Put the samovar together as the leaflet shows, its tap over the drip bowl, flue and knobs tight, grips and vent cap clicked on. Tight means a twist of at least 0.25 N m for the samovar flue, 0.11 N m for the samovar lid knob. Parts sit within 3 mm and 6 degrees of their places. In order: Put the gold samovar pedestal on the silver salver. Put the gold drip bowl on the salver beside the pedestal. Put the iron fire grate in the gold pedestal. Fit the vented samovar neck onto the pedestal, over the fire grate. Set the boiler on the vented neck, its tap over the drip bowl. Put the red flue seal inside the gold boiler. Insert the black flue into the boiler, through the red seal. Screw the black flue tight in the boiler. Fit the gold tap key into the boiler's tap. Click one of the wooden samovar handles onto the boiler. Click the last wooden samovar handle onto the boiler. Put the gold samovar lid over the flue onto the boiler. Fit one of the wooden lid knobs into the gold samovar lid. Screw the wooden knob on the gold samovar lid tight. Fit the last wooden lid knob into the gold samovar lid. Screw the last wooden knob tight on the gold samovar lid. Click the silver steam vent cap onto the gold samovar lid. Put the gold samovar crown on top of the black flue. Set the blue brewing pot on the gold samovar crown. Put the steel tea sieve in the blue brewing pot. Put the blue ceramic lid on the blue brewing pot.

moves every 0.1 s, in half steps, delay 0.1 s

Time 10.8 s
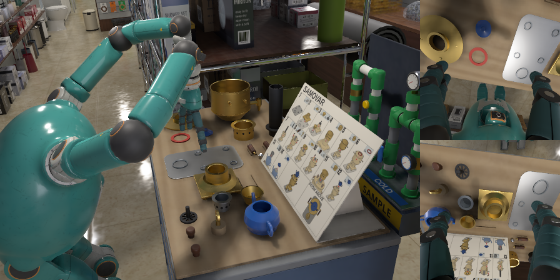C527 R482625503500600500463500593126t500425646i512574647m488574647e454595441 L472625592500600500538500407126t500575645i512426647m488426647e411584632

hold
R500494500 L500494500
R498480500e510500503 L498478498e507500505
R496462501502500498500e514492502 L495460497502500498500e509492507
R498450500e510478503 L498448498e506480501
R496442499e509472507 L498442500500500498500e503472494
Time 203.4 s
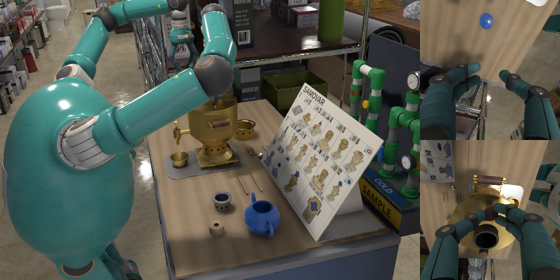C527 R499611540495600499407495462013t500485645i512514646m488515647e499572469 L469610623500600500414501448030t500524646i512477647m488477646e397567639

R502514500
R500508500
hold
Rt500513495i500491497m500489496
Rt500515494i500490496m500487495
R500502500500508500500t500516493i500489496m500486495
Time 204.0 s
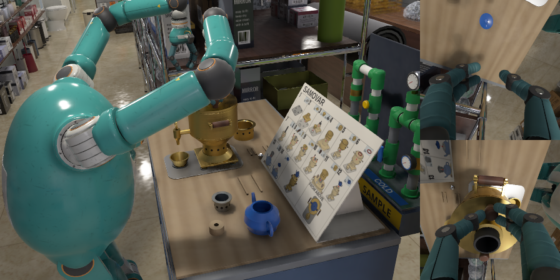C527 R499612540495600499407495463013t500485645i512514646m488515646e500573469 L469610623500600500414501448030t500524646i512477647m488477646e397567639

R502502500499546504500
R504504499499588508500e496490488
R506504499500608512500
R508502497502612512500e496486470
R505502495503612508500t500513495i500490496m500487495e493480467
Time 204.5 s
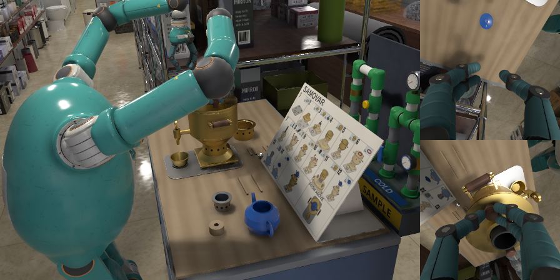C527 R499612540489599506407488535012t500486645i512514647m488516647e499570464 L469610623500600500414500448030t500524646i512477647m488477646e397566639

R501502496502614502500t500514494i500488495m500485494
R500502498500614500500i500487495
R500502498500612500500e483470480
R500502500500612500500
R500502500500612500500e477462493
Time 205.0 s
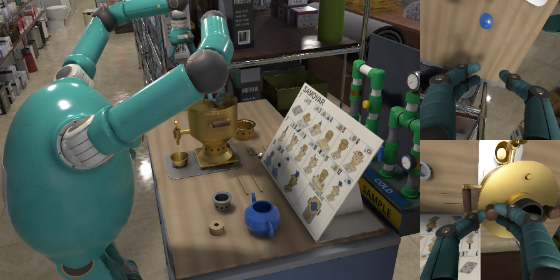C527 R499612539500599513485487598012t500486645i512514647m488516647e495563458 L469610623501600500414501448030t500524646i512477647m488477646e397566639

R500502500502612500500
R500502500502612500500
R500502500500612500500e478468517
R500502502500612500500
R502502502500612498500e472464528
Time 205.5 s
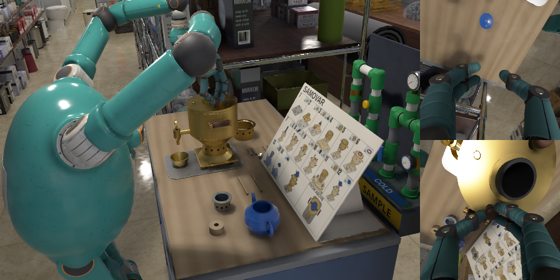C527 R498612540511599507578487562012t500486645i512514647m488516647e489554462 L469610623500600500414500448030t500524646i512477647m488477646e397566639

R504502501500612498500
R504502501500612498500e472470532
R504502499500610500500
R506502499500610500500e475478536
R506502499500604498500
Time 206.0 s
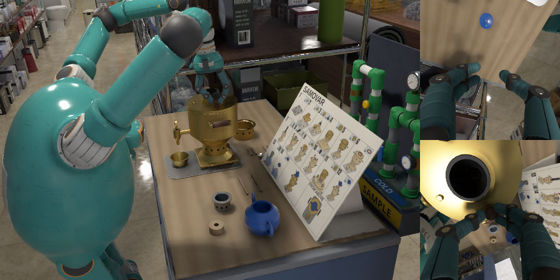C527 R498612541511599494592487464012t500485645i512514646m488515647e482547471 L469610623500600500414501448030t500524646i512477647m488477646e397567639

R506502497500566498500
R503502495500524498500
hold
hold
R503502494498496500500t500511496i500491497m500489496
